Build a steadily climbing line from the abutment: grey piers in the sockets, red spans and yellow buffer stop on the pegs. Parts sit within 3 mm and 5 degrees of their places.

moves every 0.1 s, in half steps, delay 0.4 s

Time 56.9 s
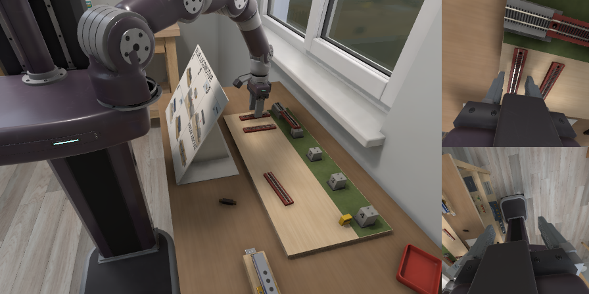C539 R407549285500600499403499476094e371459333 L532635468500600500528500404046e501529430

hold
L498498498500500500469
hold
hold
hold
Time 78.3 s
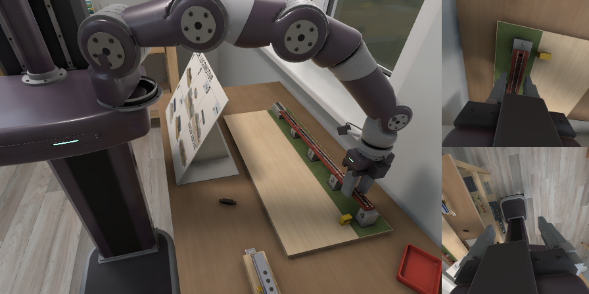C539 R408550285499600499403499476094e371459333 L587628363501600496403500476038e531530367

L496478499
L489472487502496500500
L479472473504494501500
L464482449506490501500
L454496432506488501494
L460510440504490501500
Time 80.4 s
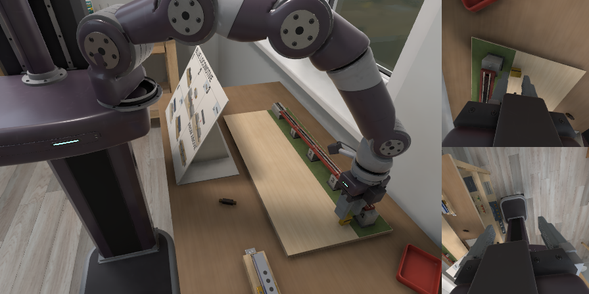C539 R407550285500600499403499476094e371459333 L577631348500600500406500466032e528525356

L498502500
L498500502
L498500502500500500481
hold
hold
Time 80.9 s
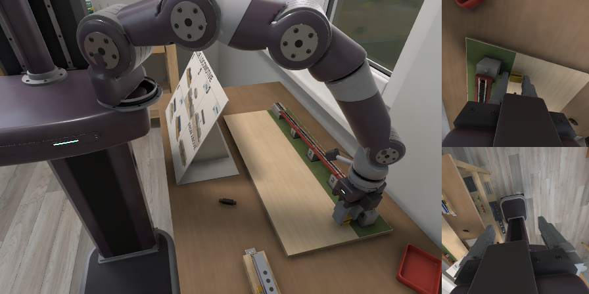C539 R407550285500600499403499476094e371459333 L577635348500600500406500466032e529529356

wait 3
L498482502
L502466500
L512446501498504500500
L525434499500506500500
L535434500500508500500
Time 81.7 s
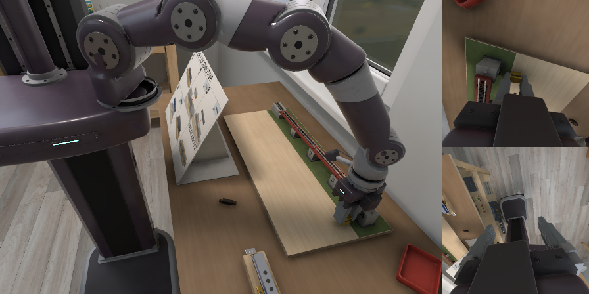C539 R407550285500600499403499476094e371459333 L577635348500600500406500466023e529528356

L541444501500508500500
L541468501500508498500
L539490500501508496500
L524504501
L512504501498502498500
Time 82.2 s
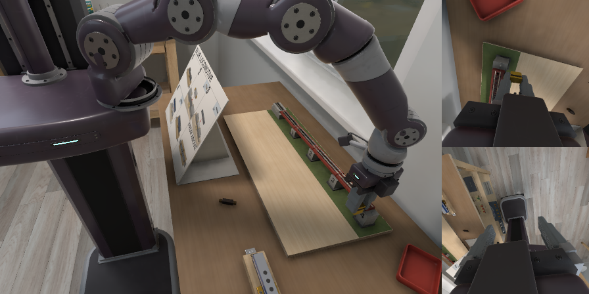C539 R407550285500600499403499476094e371459333 L584621348500600500404500470023e529523357

L504502501
hold
hold
hold
L498502502
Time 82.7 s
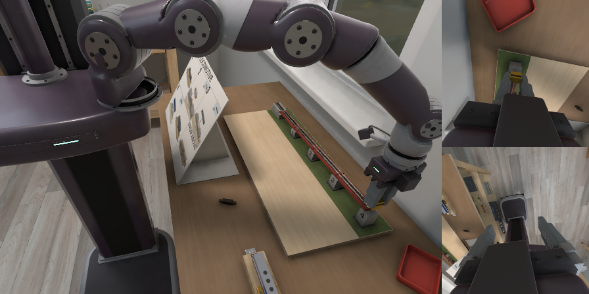C539 R408550285500600499403499476094e371459333 L591619348502600500403502475023e530529357

L498506502500502500500
L498508502
L498510502
L498510502
L498508500
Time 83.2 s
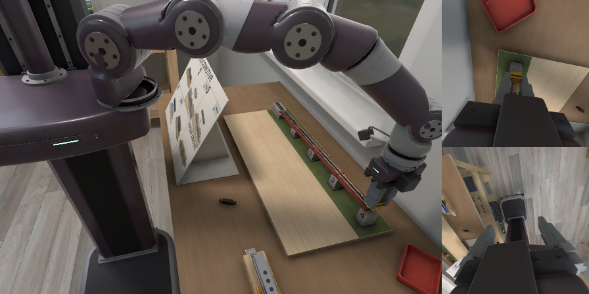C539 R407550285500600499403499476094e371459333 L591620348502600500403502475023e530530357

L498506500
L496506501
L496506501
L498506502
L498502502
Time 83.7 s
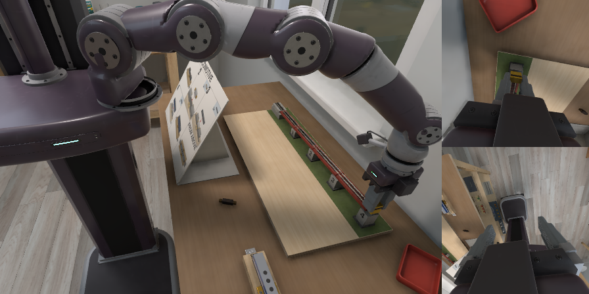C539 R407550285500600499403499476094e371459333 L591623348502600500403502476023e530532357

hold
hold
L498498502500500500513
hold
hold
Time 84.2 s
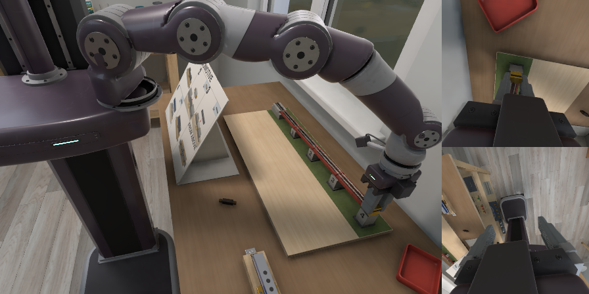C539 R407550285500600499403499476094e371459333 L591625348502600500403502476023e530534357

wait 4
L498486502
L494472501
L481452504
L459436507
L432424511
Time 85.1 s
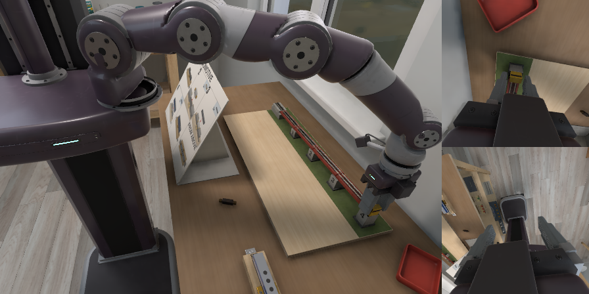C539 R407550285500600499403499476094e371459333 L591625348502600500403502476036e530534357

L408420516501500504540
L398424518501500504540
L396436518501500504540
L394454517499500504518
L398472518
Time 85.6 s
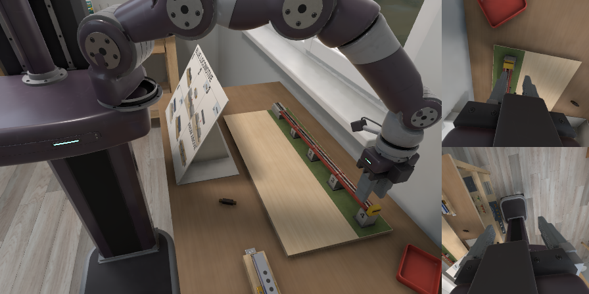C539 R407550285499600500403499476094e371459333 L581610349502600500403502476037e524508358

Re500502500 L404488517501500504500e461448508
L415496516
L442498510
L470498506
hold
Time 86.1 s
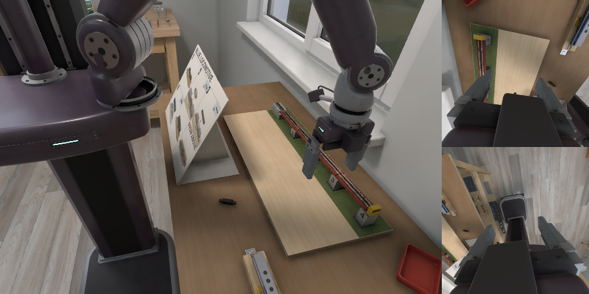C539 R407550285499600500403499476094e371459333 L557598353502600499403501476094e511489360

hold
hold
hold
hold
hold
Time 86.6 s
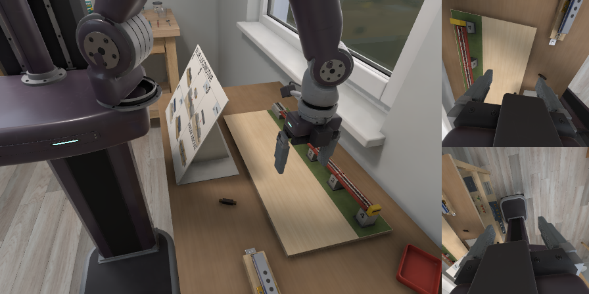C539 R407550285499600499403499476094e371460333 L544598355500600500403500476094e506483361

hold
hold
hold
hold
hold
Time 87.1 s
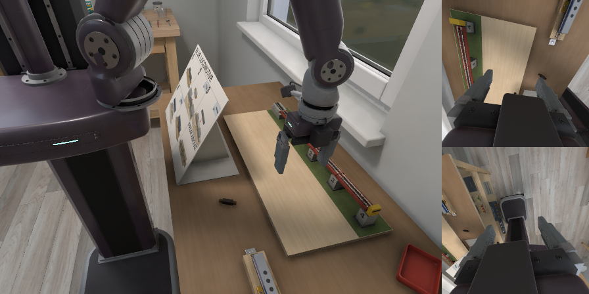C539 R407550285500600499403499476094e371460333 L544598355500600500403500476094e507483361

hold
hold
hold
hold
hold
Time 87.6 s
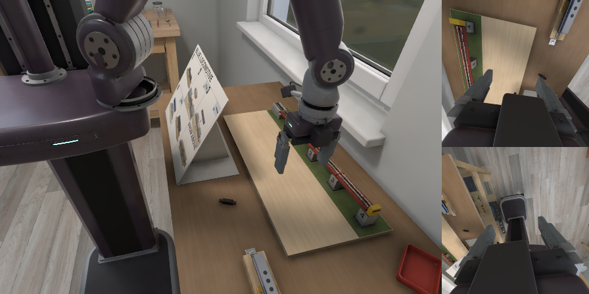C539 R407550285500600499403499476094e371460333 L544598355500600500403500476094e507483361

done
